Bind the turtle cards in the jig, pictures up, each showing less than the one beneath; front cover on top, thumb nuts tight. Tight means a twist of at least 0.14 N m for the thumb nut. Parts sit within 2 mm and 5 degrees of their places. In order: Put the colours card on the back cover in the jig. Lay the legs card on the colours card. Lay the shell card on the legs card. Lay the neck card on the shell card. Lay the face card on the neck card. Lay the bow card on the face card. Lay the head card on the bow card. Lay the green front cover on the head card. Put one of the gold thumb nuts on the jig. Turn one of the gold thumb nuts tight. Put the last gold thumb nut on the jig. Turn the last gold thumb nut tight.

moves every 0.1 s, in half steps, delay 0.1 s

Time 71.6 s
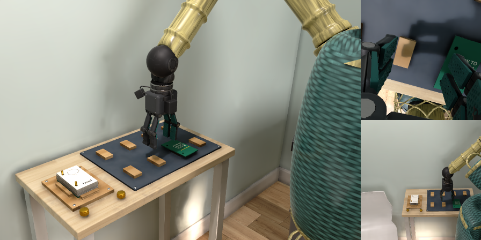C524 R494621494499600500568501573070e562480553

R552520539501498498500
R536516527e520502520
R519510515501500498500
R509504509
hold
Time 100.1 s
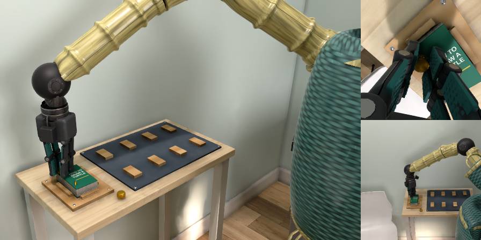C524 R428624453500600500596500473017e519505502

R501498498
hold
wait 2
R501498503
hold
hold
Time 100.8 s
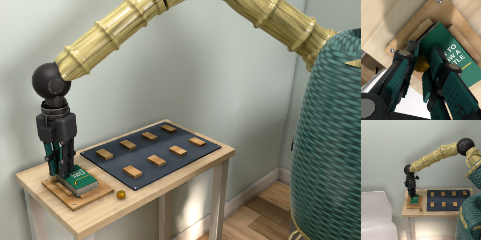C524 R428624453500600500596500471017e519505501

hold
R502498501500488500515
R502498501500476500500
R500496500500468500500
R500496500501460498500e496512524
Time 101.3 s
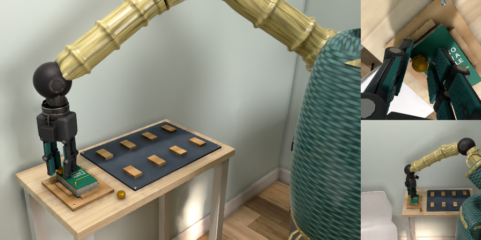C524 R428624453500600500599500486032e519505504

R500498500503434499500
R500500500500408500500e489530548
R500500500500398500500
R500502500500396500500e490538550
R501500498500394500500
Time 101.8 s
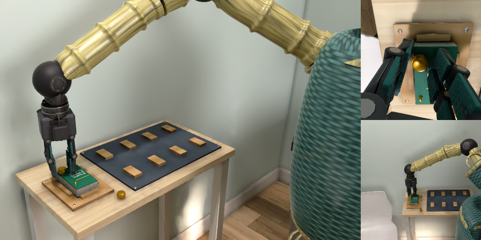C524 R428623453500600500578500563032e516513515

R499500502500394500500e490540546
R499500502500396500500
R500502500502396501500e491538535
R501500498502394501500
R502502501500394500500e493536530
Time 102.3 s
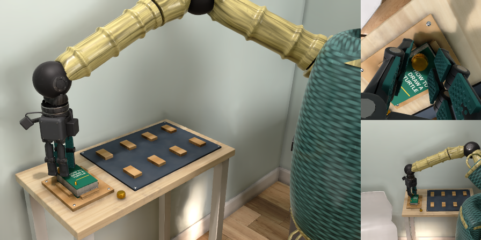C524 R428623453500600500489500599032e514523526

R502502501501394498500e493540530
R500500500500396500500
R499500497500394500500e495534522
R501500498502394501500e495536522
R500502500502394501500
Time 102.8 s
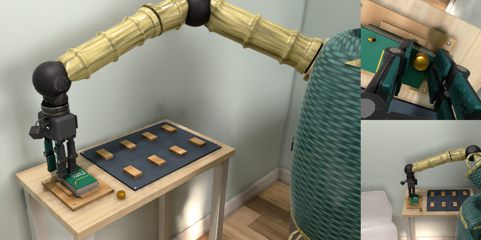C524 R428623453500600500415500553032e513530531

R500500500500394500500e495530515
R501500498500394500500e495532515
R500500500500396500500e495532515
R502500501500394500500
R502500501502394501500e497528512
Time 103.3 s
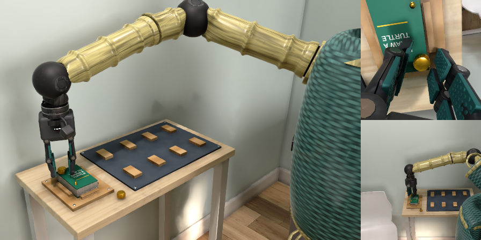C524 R428623453500600499414500449032e511540536

R500502500502396501500
R500502500500396500500e495526506
R501498498500396500500
R500500500500400500500e496522505
R500500500500412500500
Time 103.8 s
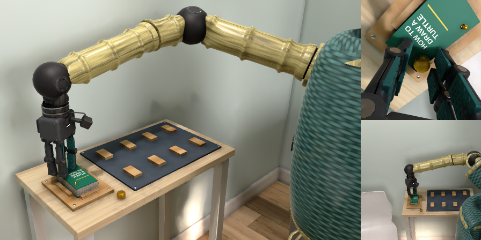C524 R428623453500600500494500400032e511547539

R500502500500430500477e498520505
R500500500502468501500
R500500500500506500500
R500500500500528500500
R502504501500540500500
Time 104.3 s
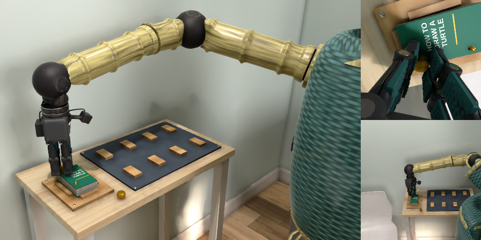C524 R428624453500600500515500401017e510548539

R502504501500562500500e500490496
R502504501501588498500e501488494
R502502501501602498500e501482492
R502502501500606500500
R502502501500608500500e503476493
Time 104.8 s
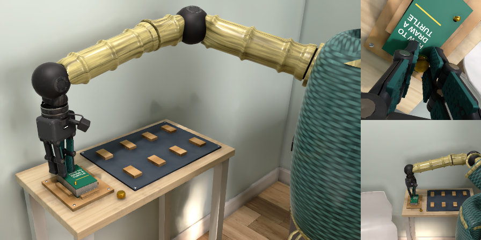C524 R428624453500600499441500419017e511543537

R502502501500608500500
R501502503501608498500e503474488
R501502503500608500500e503474488
R501502503502608501500e504472486
R501500503501608498500
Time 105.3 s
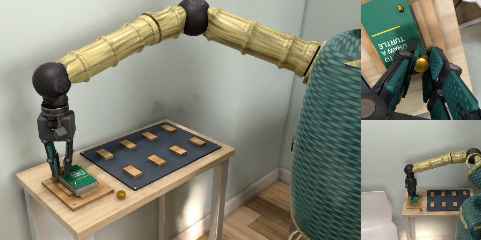C524 R428624453500600499400500506017e512537535

R502500501501608498500e504468482
R502500501502608501500
R502500501500608500500e505464478
R501500503501608498500e505468478
R501500503501608498500
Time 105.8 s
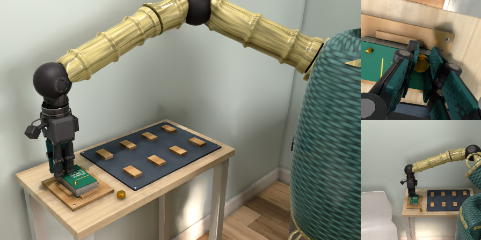C524 R428624453500600499451500587017e513528529

R502500501501608498500e506466472
R502500501500608500500
R501500503500606500500e510462469
R502498501500608500500
R502500501501608498500e507464459
